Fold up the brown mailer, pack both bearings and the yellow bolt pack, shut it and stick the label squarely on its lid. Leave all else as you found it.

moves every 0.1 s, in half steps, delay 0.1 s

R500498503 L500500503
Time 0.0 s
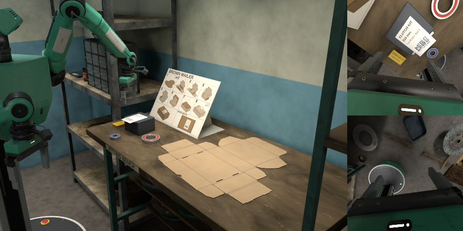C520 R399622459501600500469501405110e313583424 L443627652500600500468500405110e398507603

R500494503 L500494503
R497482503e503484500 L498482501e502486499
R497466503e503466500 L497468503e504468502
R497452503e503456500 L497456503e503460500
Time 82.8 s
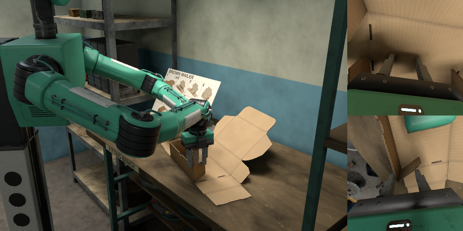C520 R525645521499600501595500533048e478579440 L521662559504600502537500407052e473601639

R551470483511554504460e500490497 L494480526500502500500
R559482489513562502460 L492494533
R564494495513562502473 L492504533
R568502500513564502500 L493518522
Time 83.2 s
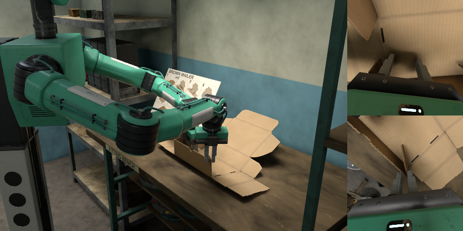C520 R537641518499599511600502490011e478579440 L520659565505600501536500407052e472600645

R569502501513564502500 L494528508
R566504504513564502500 L496526501
R565506503513564502500e515508530 L497518500
R565506505514562501500 L498510501
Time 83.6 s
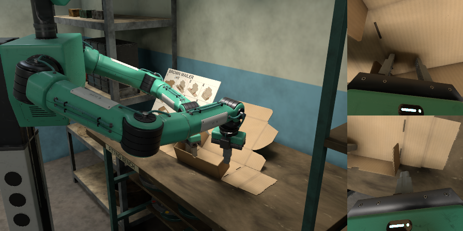C520 R552642518503598520583509445000e481581445 L519664566504600502536500407051e471602645

R568508506514562501500
R568510506513562502500
R566508504513564502500
R554504504513562502500
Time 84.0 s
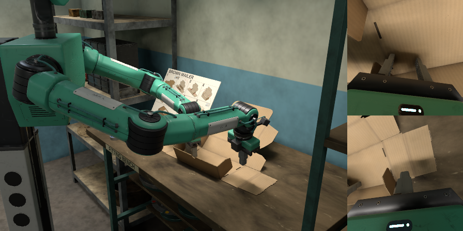C520 R568644519511596527548518414000e483584452 L519664566504600502536500407051e471602645

R541502505513558502500e508504522
R523502502508536501500
hold
hold
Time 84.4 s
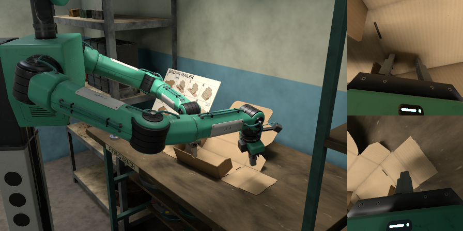C520 R573645519518594529523524406000e484585454 L519664566504600502536500407051e471602645

hold
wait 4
L498490501
L502472499500498500500
L513470484499490498500e514484480
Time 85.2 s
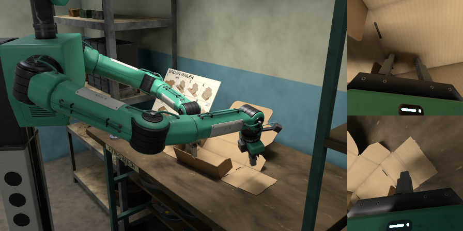C520 R574645519518594529523524406000e484585454 L520663566504600502536500407052e471601645

L527480467500480500538
L540490448500474500500
L545496436500474500500
L542500433500474500500
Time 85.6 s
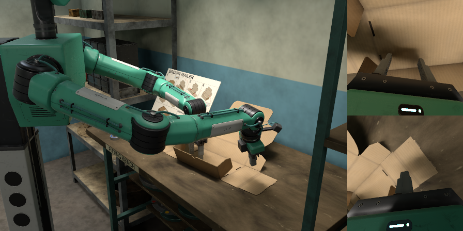C520 R573645519518594529523524406000e484585454 L527660557503600502550500413085e475599632

R496498501 L535502439499474498500
L525502452499476498500
L516502466499478498500
L499502474499486498500
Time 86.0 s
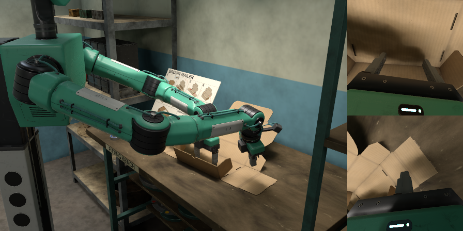C520 R573645519518594529523524406000e484585454 L534660545502600503565501424090e477599617

L483502480e500500482
L478502487500502500500e500496494
L481498493500506500500e500500497
L479498494500512500500
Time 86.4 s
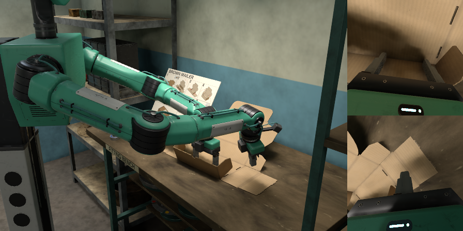C520 R573645519518594529523524406000e484585454 L531661541502600503568501426090e477599616

L472498492500518500500
L461500491500522500500
R498496501 L457498492500524500500
R500496500 L457498492498526501500
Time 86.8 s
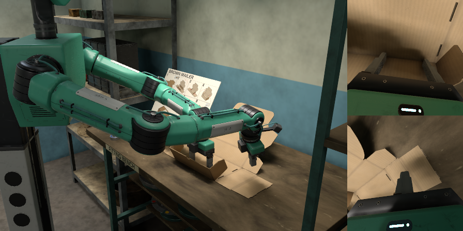C520 R573645519518594529523524406000e484585454 L525661539503600502557501418090e476601618

R500496500 L458498494498524501500
R499498498 L463500497500522500500
R500498497 L467498499500518500500
L476498499500512500500
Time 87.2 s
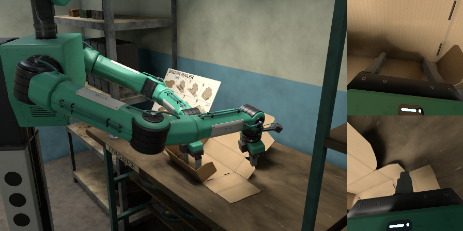C520 R574645518518594529523524406000e484585454 L516661537503600502540500408090e475602621

R500496500 L484498503500508500475
R500496500 L501494510
R499496498 L513490518500502497475
L514492532e504488523
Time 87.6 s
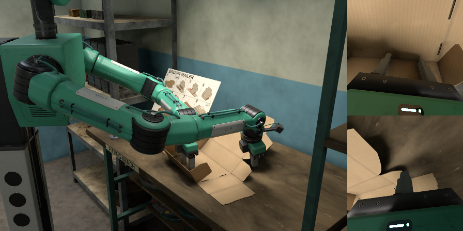C520 R574645518518594529523524406000e484585454 L516661538504600502537500407055e476602623

L509496548e501490536
L507498564
L508500577
L509500576
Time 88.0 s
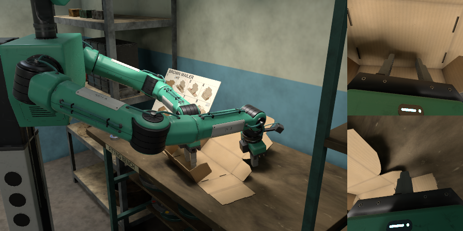C520 R574645518518594529523524406000e484584454 L518660550505600502536500407052e474600634

L510498568
L506498553
L503502537
L501512520
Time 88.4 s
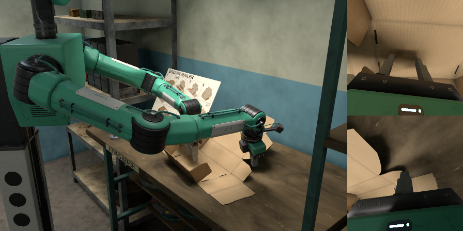C520 R574645518518594529523524406000e484584454 L520660564505600501536500407052e472600644

L498522507e500504497
L497524503
L498518501
L498510501
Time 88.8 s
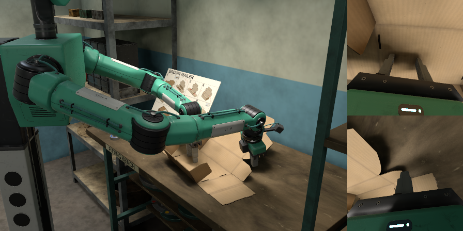C520 R574645518518594529523524406000e484585454 L520664564505600502536500407052e472601644

hold
hold
hold
hold
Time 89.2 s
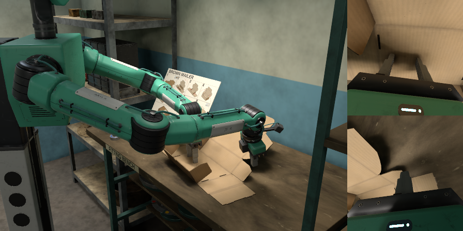C520 R574645518518594529523524406000e484585454 L520664564504600502536500407052e472601644

R507510515500496500500
R517522530500492500500
R522536544500492500500
R523544549499492498500 L498510501
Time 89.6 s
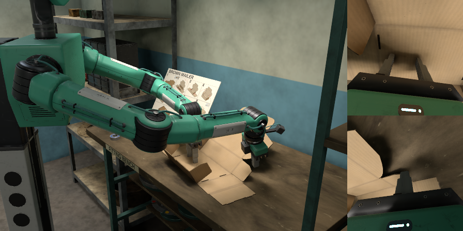C520 R578649524516594530528525407000e487587463 L520664564504600502536500407052e472601644

R512544542499492498500
R498536528500492500500
R483512501
R472490479
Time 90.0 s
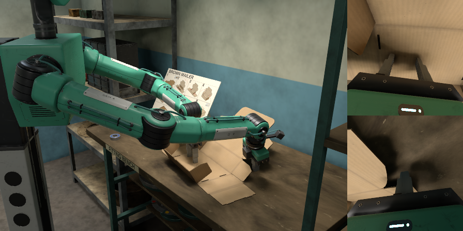C520 R578657529515594530532524409000e487590470 L520664564504600501536500407052e472601643

R460476468497500497500
R453470472497500497500e480488430
R437474488501502492500e471490420
R424476509503502485500e467496421
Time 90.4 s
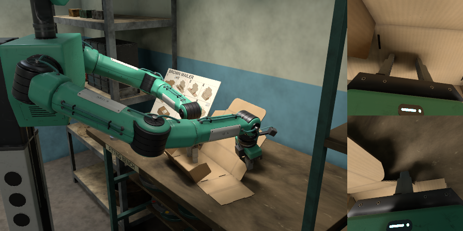C520 R569650524520594529532522408000e482588453 L520664564504600502536500407052e472601644

R422482538501500489500e478498453
R433490557499500496500
R448500568495500497500
R458512567489500496500
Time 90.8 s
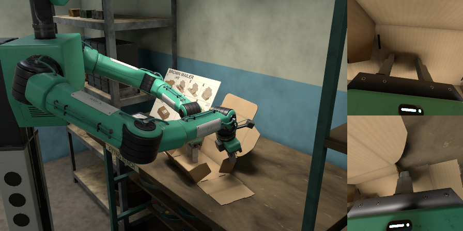C520 R554648534526592528533518408000e480588447 L520664564504600502536500407052e472601644

R471526561486498496500
R484536558487498498500
R496540545487500498500
R504534533488500495500
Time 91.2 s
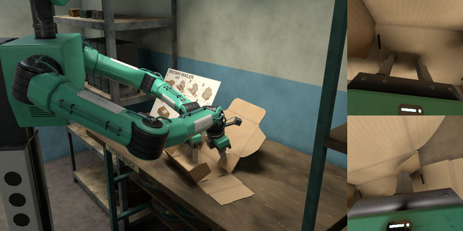C520 R551655545529594518534508406000e484591458 L520664564504600502536500407052e472601643

R504520517
R500502503
R492478478e499484480
R483458462
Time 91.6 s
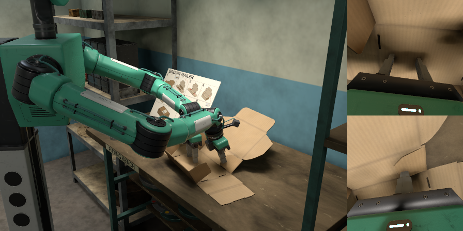C520 R551656546530594516534505406000e484590459 L520664564504600501536500407052e472601643

R465462462
R449474470498500501500
R447460472497498505500
R458440462495494512500
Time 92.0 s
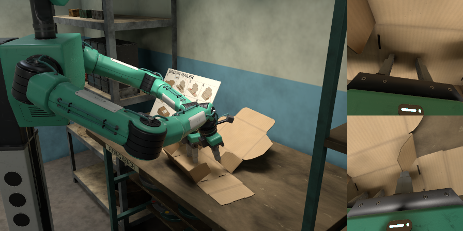C520 R541648538529595515535504406000e481586448 L520664564504600502536500407052e472601644

R488442442494494515500
R518460422494494515540e491466468 L498506501
R535482408494494515540e490470469 L498484501
R538500405494494515540 L498454501
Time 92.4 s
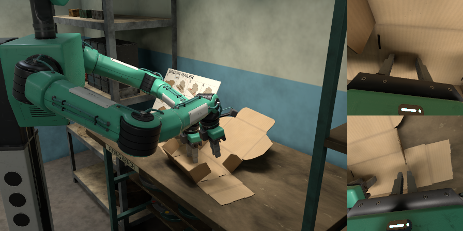C520 R544640520516598512539504408042e478579440 L520662564504600502536500407052e472601644

R536520409493494514540 L495422504
R532536418493494514540 L488408510
R527552436493492514500 L481406524
R521560453493492514500 L474414538501500502538e501460538
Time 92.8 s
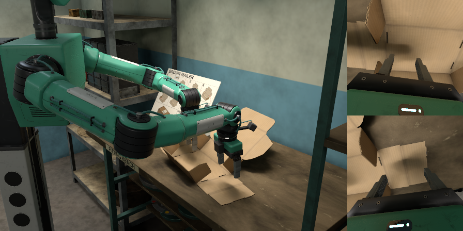C520 R551647504507599509543505410090e477581439 L518645567505600502536500407052e473594649

R514554470492494515500 L466438563498498501500e485470563
R509538479492496512500 L458468580497496503500e466488581
R504516492 L453492593497494503500
R499502498498498501500 L453508593497494503500
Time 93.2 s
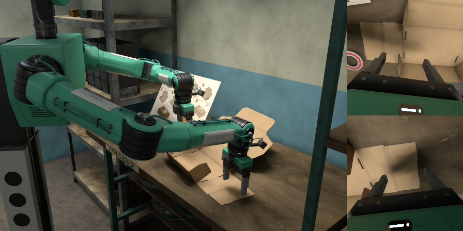C520 R554656499497600504546505411090e479584444 L510636582504600500539498408090e467590665

L454528588497494503500
L456544582497494503500
L466556565497496503500
L475562550497496503500
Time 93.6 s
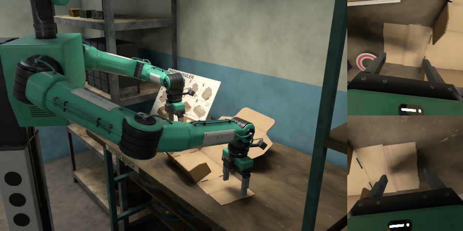C520 R554656499497600504546505412090e479584444 L501647601503600497543496410090e453593681

L482554534497494503500e467514526
L486540520496494501500
L492520509
hold
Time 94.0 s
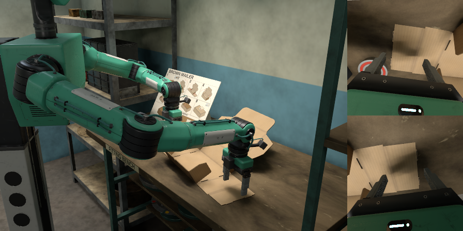C520 R554656499497600504546505412090e479584444 L499654605502600495545495411090e447596685

hold
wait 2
L497498500
L496498501
hold
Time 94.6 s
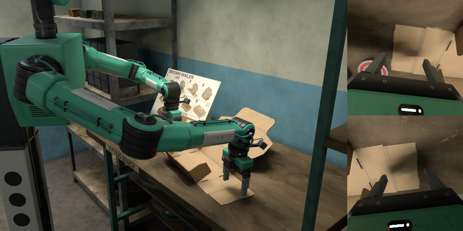C520 R554656499497600504546505412090e479584444 L499654605502600495545495411090e447596686

hold
L497498500
hold
R497502500 L497500500
R494524500 L499516498
R490544501500502500500 L500534497
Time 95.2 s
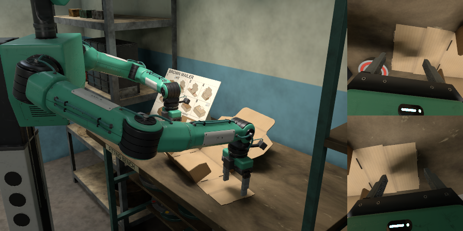C520 R553658499497600504546505411090e479585444 L499656605502600495545495411090e447596685

R490538501 L499542496
R494520500 L499538498500502500500
R496508498 L499526498
R496504501 L497516497
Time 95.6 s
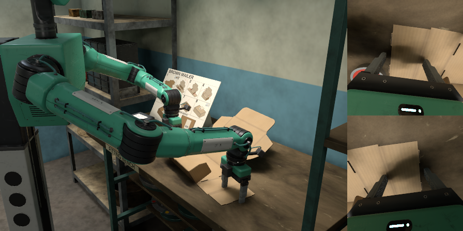C520 R553664499498600504546505411090e479587445 L499664605502600495545495411090e446600684

R494504505 L502506493
R491504511 L504504489
R487504516 L507502481
R486504520 L509502477
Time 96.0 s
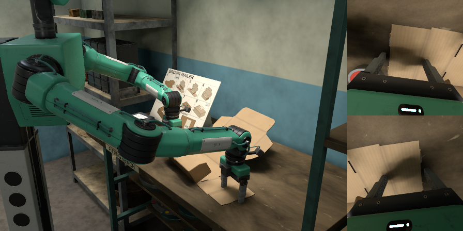C520 R552664501498600503545504411091e479588445 L500664602501600497545496411091e448601682

R489504518 L507502484
R490504513 L504500489
R492498512 L504496489
R492492512 L504490489
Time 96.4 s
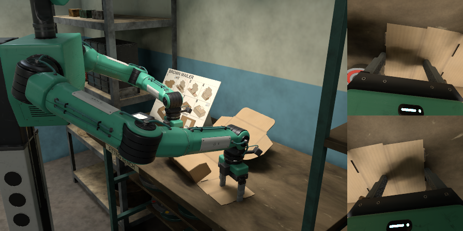C520 R551664502498600503545503411092e479588445 L500664602501600497545497411093e449601680

R492482515504500502500e505490503 L502478487495502497500
R490470516507500502500 L502468487492502496500
R488460520510498505500 L504458483489500493500e504484505
R485454526512498505500 L507452478486500493500
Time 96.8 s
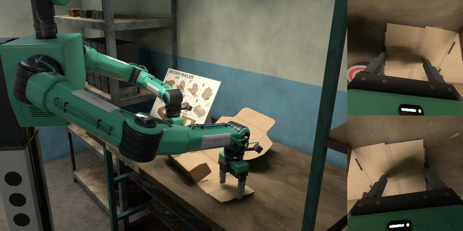C520 R551659502497600505545505411093e479585444 L501659601502600495545494411093e449599682

R483454533515498508500 L512450471485502492500
R483460535515498508500 L514456467485502492500
R483472535 L514468467
R488486526 L509484479
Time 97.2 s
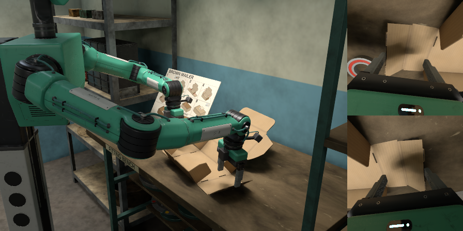C520 R548649507494599511544512411092e479582443 L503650597506599489544487411092e451596681

R504506492501498502500 L492504512498500501500
R520524459496498498500 L477522543504500502500
R521536453492500496500 L473536549508500504500
R514538467490500495500 L480540535510500505500
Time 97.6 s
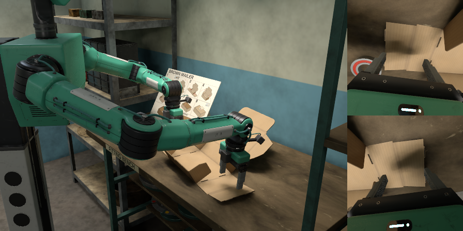C520 R552654501495600507545508411090e479584443 L500654603504600492545492411090e447597685

R504526483493500495500 L487528516
L495510504503500500500
L498498501
hold
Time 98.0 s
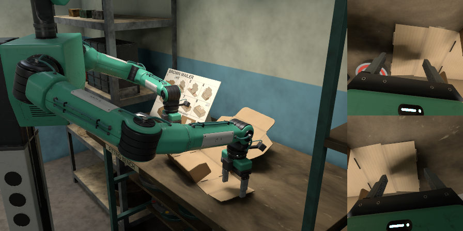C520 R553657499497600504545505411090e479585443 L499658605502600495545495411090e446598685

R498498501
hold
R497512503 L502512499
R492534506e504512515 L503536495e508510488
R489536515 L507538486
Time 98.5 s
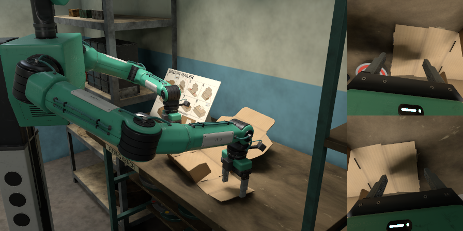C520 R552660499497600504545505411090e479586444 L499660605502600495545495411090e447599684

R487514524 L511514475500502500500
R484486527 L512484471
R485460523503500500500 L511460475497500497500
R482446531508500504500 L511444470492500496500
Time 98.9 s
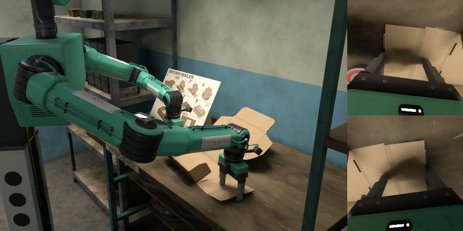C520 R551661503498600503545504411093e479585444 L501661601502600496544496411093e450599681

R480444538514498507500 L513442463488500495500
R480448538516498510489 L516446463484500493489
R481446537519500510500 L517444465481500490500
R480444541518500509477e504486502 L517444462481500490477
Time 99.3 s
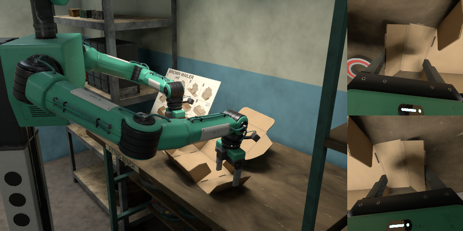C520 R547649510493599512545514412081e479583443 L505649594506599488544486411081e452597680

R477444543512500505500 L518446456486500493500
R473450549508500504485 L521452451492502496485
R471462556508500504500 L526460444493502495500
R470474560510500505485 L528472440490500495485e534496460
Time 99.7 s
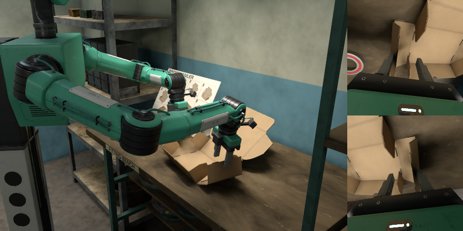C520 R542638519490597520544523413050e480580444 L509638584510597479543477413050e458595674

R466484563511500507500 L529484439488500495500
R470494557511500507495 L526494444490500495495
R475502548508500504500 L519502455493500495500
R489504518503500500510e505500509 L506504482496500498510
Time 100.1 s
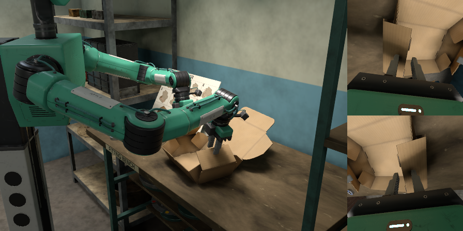C520 R535635533485595528543531415030e481582447 L516635571514595472542469415030e464596666

R509502477497500497500 L487502522501500502500
R524502448492500496522 L472504553508500504529
R531508434489500496500 L465508567511500504500
R534518429488500495510 L463518574512500505510
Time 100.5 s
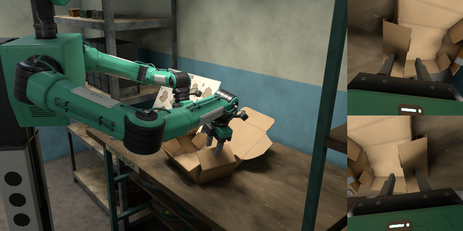C520 R539636526487596524543527414060e481580445 L513636578512596475542473414060e460595672

R536526425489500493500 L461526578512500508500e465490548
R535524423488500492500 L461526578512500508500
R531516429486500493500 L463518571512500505500
R524494448490500495500 L474498553514500504500
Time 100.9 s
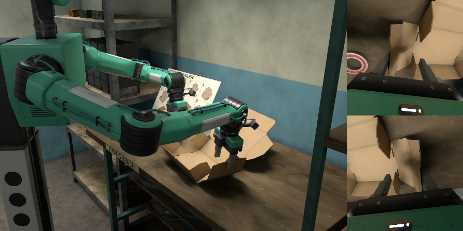C520 R547642510492599515544517412070e479580442 L505641594508598484544482412070e451594683

R512460477 L493464529515500503500
R500438503497482497500e510468505 L508448522520500499460
R490436522498450494500e514466514 L515454537526500496460
R485448541496424493540e519472526 L516474550526500496460
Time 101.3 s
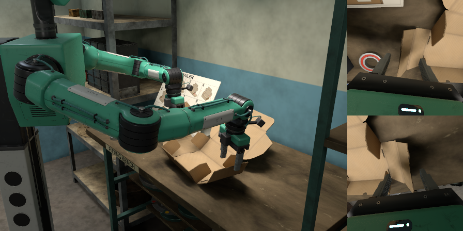C520 R549633506493599511554513417070e480574441 L504635601507600497544494410070e454587683

R479468559497410490500e523486536 L510498549523500496500
R477490569497404490500e524492540 L504508536516498497500
R477504569497404490500 L502502514509498498460
R480518557497404490500 L498500501503500500464
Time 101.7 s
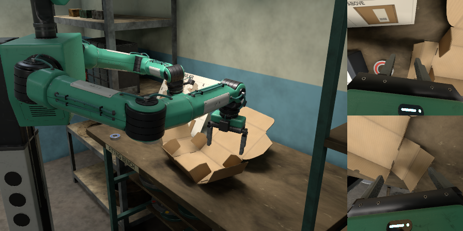C520 R545628519496600504595505469110e484572448 L506634610509599512545506411027e455586683

R486536536497402490500
R490544519496416493500
R494538505498440494500e501508507
R497522500499464496500e500504503
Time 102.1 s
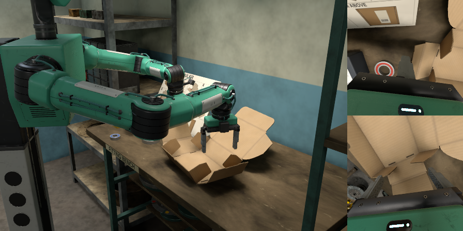C520 R543637527501600500592499538110e485574451 L506634610509599512544507411000e455585683

R499506498
hold
hold
R497498500
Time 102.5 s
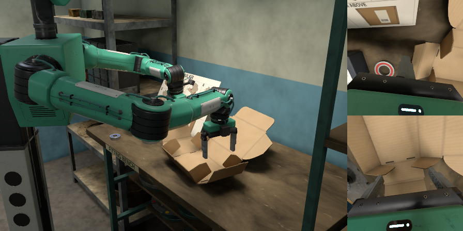C520 R543638527502600500590498544110e485575451 L506634610509599512544507411000e455585683

hold
hold
R497498497
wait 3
R497516500500498500500 L496518501
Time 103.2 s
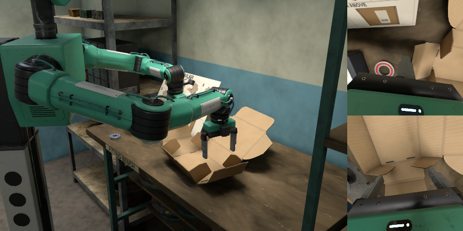C520 R543638526502600500590498544110e485575451 L506634610509599512544507411000e455585683

R496530501 L494538502
R496528501 L494546502
R497516500502498499500 L498540494
R493516498503498497500 L514504464496500495500e522504473
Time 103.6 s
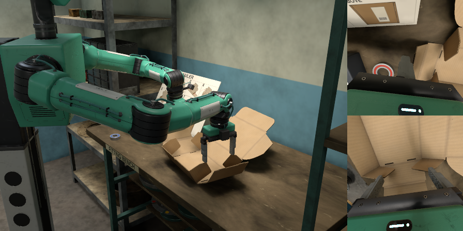C520 R543642527503600501589497545110e485577451 L506642611509599512544507411000e453589683

R490516498503500497483 L533470430492500491530
R486520496500500497500 L541456418484500485500
R486522496500500497465 L538466421476500478540
R482530497 L536492425468498472537
